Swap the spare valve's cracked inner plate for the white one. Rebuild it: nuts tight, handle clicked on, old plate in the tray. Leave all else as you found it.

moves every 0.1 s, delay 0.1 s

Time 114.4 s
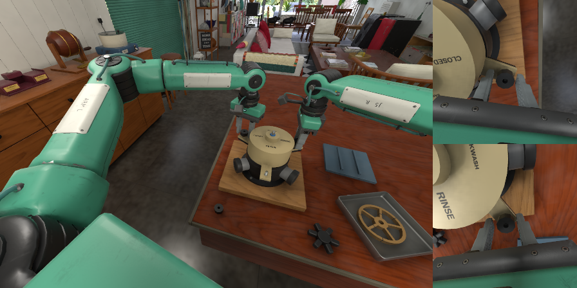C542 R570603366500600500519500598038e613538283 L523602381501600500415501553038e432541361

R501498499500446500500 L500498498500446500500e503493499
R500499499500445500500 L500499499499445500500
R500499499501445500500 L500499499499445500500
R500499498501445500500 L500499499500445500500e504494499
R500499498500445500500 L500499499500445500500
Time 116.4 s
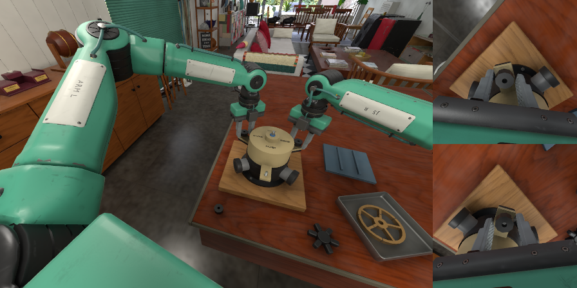C542 R570603366500600500573501431038e616549284 L523602381500600500590500543038e436524357

R500499499501445499500 L501499498500445500500e507489496
R500499498500458500500 L500499499500458500500
R500499498500480500500 L500499499500480500500
R500499499500495500500 L500499499
hold
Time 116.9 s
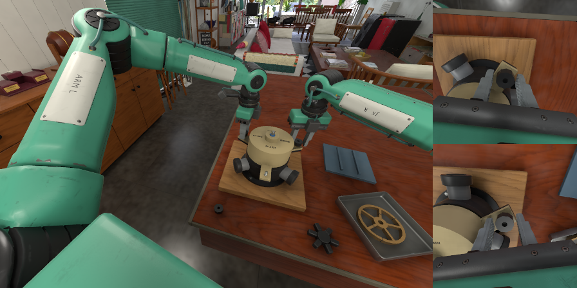C542 R570603366500600500600500495038e616550284 L523602381500600499541501591038e438519355

hold
R500499498500500500462 L500499499501500500462
hold
L500498498500500500500
hold
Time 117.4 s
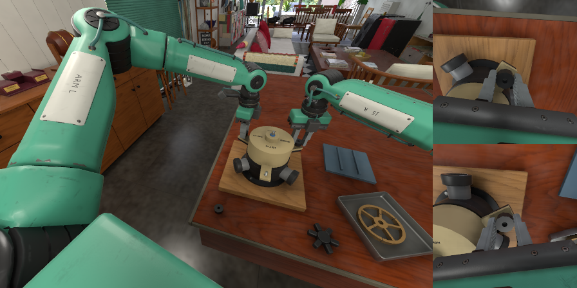C542 R570603366500600500600500495029e615550284 L523602381500600500541500591028e438519355

R500499499500513500500 L500498498500513500500
R500499499500535500500 L500499498500535500500e500510504
R500499499500550500500 L500499498500550500500
R501499499500555500500 L500498499500554500500e499513505
R501499499499555500500e498496500 L500498499500555500500
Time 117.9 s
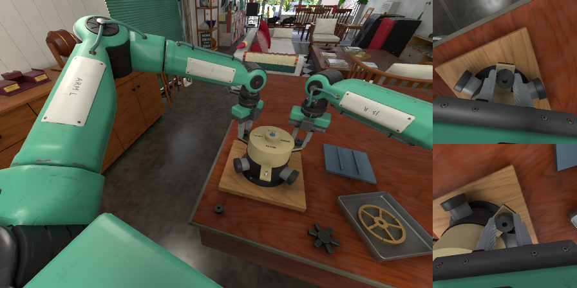C542 R570603366500600501582500443029e616549284 L523602381500600500583500556028e436522356

R501499499499555501500 L500498499501555500500
R501499498500555500500 L500498499501555500500e499511504
R501499498500555500500 L501498499501555500500
R501499498499555500500 L501498499501555500500e500510503
R501499498499555500500 L501498499501554500500
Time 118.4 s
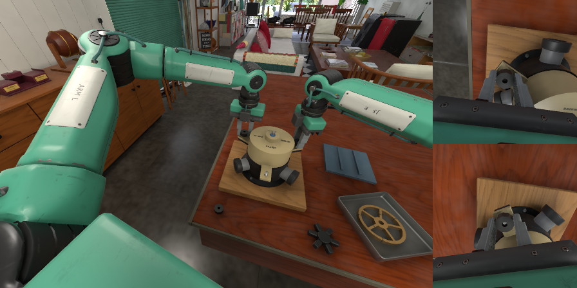C542 R570603366500600501493501400029e615547283 L523602380500600500590500457028e435528358

R501499498499555500500 L501498499501555500500e500509503
R501499497499555501500 L501498499501555499500
R501499497499555501500 L501498499501555499500e499508502
R501499497499555500500 L501498499501555499500
R500500497499555500500 L501498498501555499500e500508502
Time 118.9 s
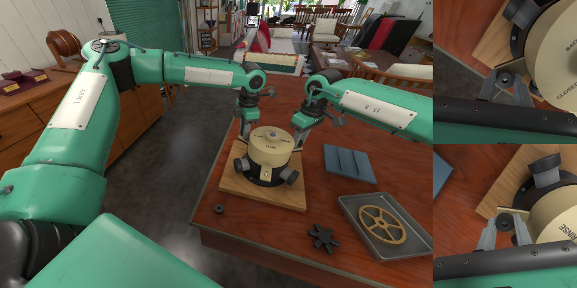C542 R570603366501600501410501456029e615545283 L523602380500600500509500400028e434532359

R500500497499555501500 L502498498501555499500
R500500496499555501500e497496502 L502498498501556499500
R500500496499555501500e497494501 L502498498501555499500
R499500497499555501500 L501498498501555499500
R499500497499555501500 L501498498501555499500e501508502
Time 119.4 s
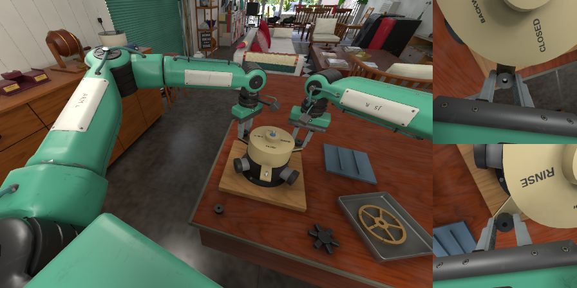C542 R571603366501600500417501556029e614542283 L523602381499600500418499442028e433536360

R499500497499555501500 L501498498501555499500
R499500497499555501500 L501498497500555499500e500505501
R499500497500555501500 L501498497500555499500
R499500497500555501500 L501498497500555499500
R499500497500542501500 L501498497500543499500e501505501
